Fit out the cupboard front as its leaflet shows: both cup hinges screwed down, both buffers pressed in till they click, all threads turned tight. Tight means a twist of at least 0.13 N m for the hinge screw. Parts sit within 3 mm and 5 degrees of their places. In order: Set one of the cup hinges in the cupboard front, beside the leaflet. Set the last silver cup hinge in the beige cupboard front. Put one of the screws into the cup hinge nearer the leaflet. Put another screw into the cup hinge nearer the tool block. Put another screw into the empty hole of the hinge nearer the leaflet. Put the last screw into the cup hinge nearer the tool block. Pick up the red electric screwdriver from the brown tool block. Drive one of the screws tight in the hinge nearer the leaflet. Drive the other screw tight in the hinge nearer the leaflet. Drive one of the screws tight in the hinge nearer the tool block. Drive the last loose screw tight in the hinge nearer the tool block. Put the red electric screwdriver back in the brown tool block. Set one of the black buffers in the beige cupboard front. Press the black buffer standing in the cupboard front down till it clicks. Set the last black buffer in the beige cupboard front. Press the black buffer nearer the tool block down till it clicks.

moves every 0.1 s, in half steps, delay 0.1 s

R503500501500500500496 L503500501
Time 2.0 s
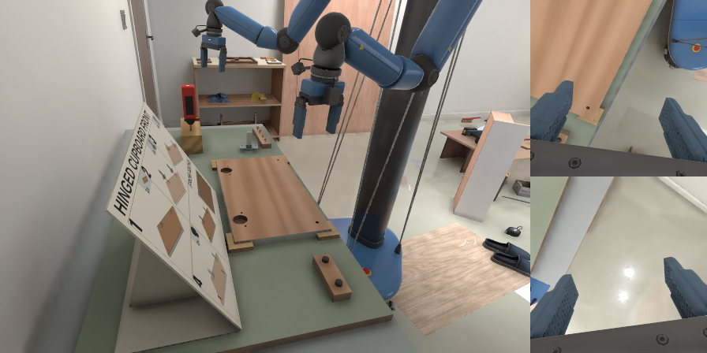C530 R444562589493600498418495558094e522528570 L533568424496600501587503548094e604534457

R511504484496494505500
R523512456490486511490 L501498502
R536522428481476516500
R550528403473468518493
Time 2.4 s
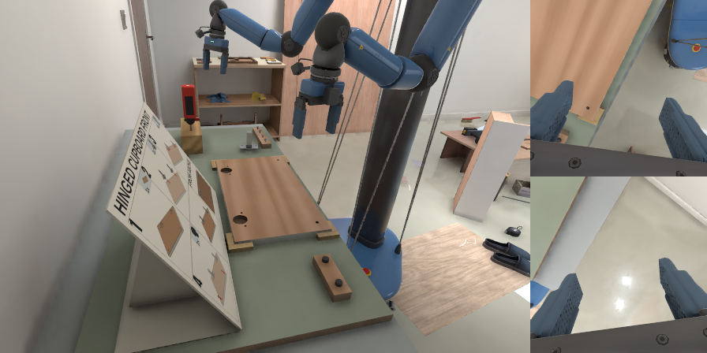C530 R449565580487599489413493549084e531532567 L532568425496600501587503548094e604534457

R560530388471466517500
R562532385467466515494
R563532382464466510500
R564532384463468508493
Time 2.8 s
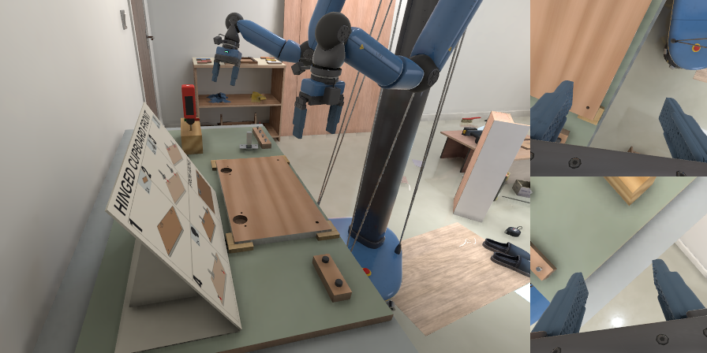C530 R462572554483591462404493526071e549539561 L533568424496600501587503548094e604534457

R564530384461468504500
R566530384459468501494
R569530385460470498500
R569528385459472497496
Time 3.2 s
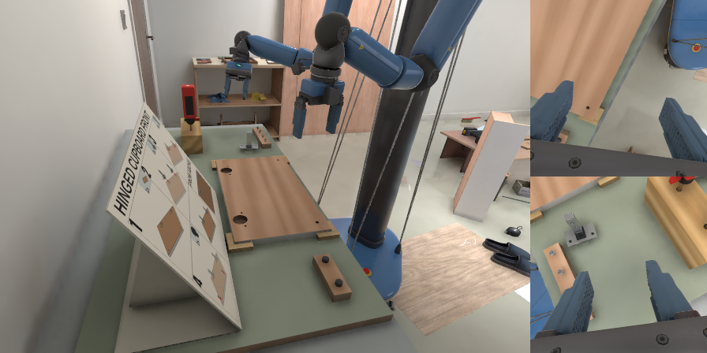C530 R477579528494575434400496505058e560540557 L532568425496600501587503548094e604534457

R562536392462478495500
R549548406470482492500
R534552431481488495500
R517550458491496496500
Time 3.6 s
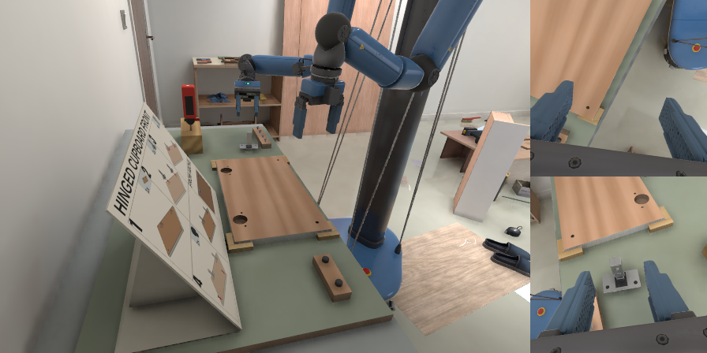C530 R488588508507559419400499491054e563540556 L533568424496600501587503548094e604534457

R506536478
R500514493500500500500
hold
hold
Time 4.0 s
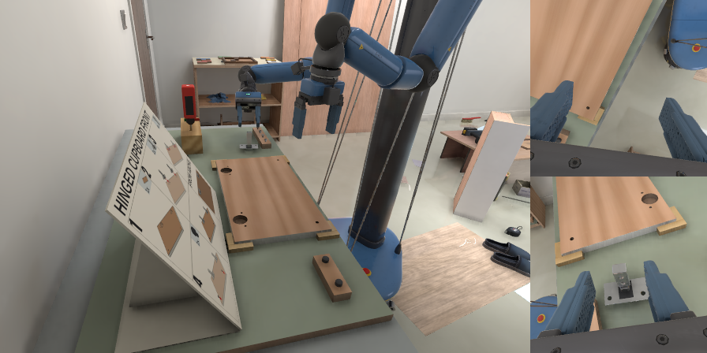C530 R488593504508558419400500491054e562540556 L532568425496600501587503548094e604534457

hold
hold
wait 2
R504518491498500501493
R506534478498500501486
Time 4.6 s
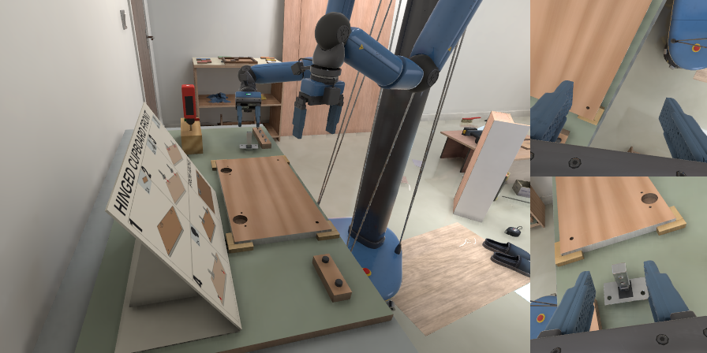C530 R488595504507557418400500491054e562540556 L533568425496600501587503548094e604534457

R505538474
R503536473500500500480
R504530475
R504522479
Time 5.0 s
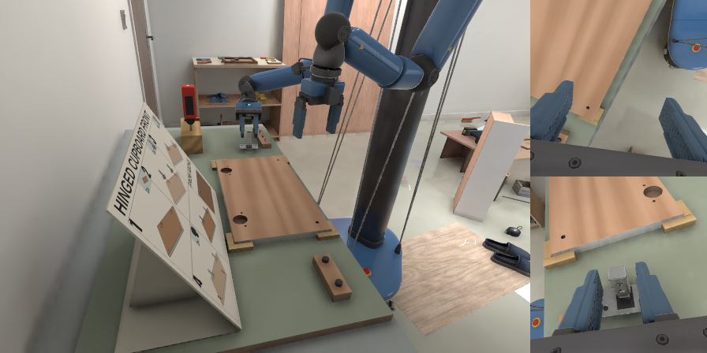C530 R489603497508557418400500491034e559540555 L532568424496600501587503548094e604534457

R503512489
hold
hold
R503498501500500500466
hold
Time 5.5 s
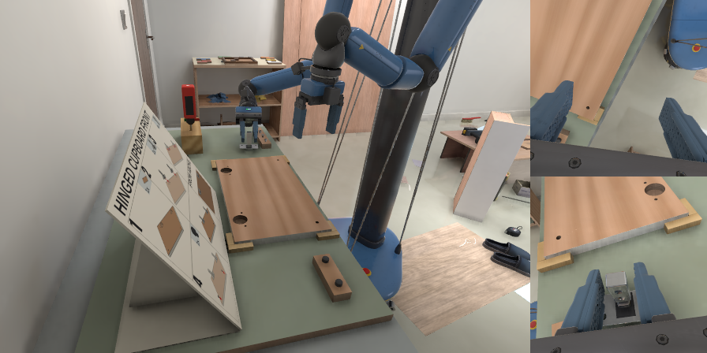C530 R489604496507557418400500491034e559540555 L533568425496600501587503548094e604534457

hold
hold
hold
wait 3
R500472500498504504500
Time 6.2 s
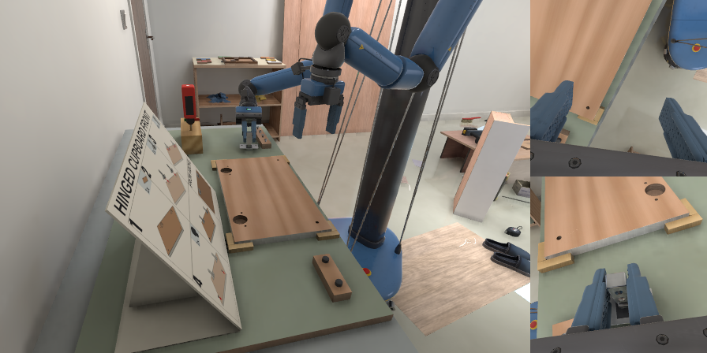C530 R489604496508557418400500491022e559540555 L533568425496600501587503548094e604534457

R498444497492512510500
R493440488481528518500
R489444481471546526500
R485444483468558528500
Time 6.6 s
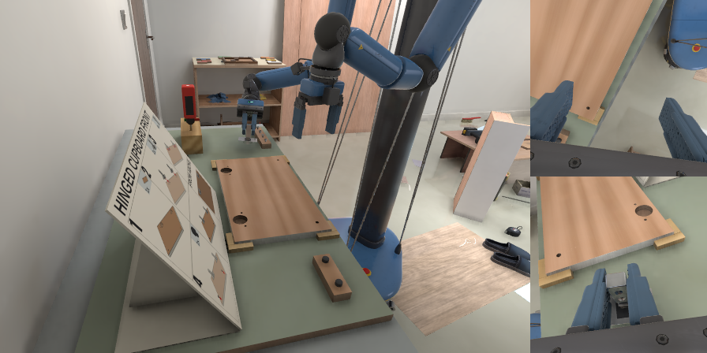C530 R488594494489549413401490507022e573540557 L532568425496600501587503548094e604534457

R482446492470564527500
R478448506474566520500
R476450519478566513500
R483464522489548509500
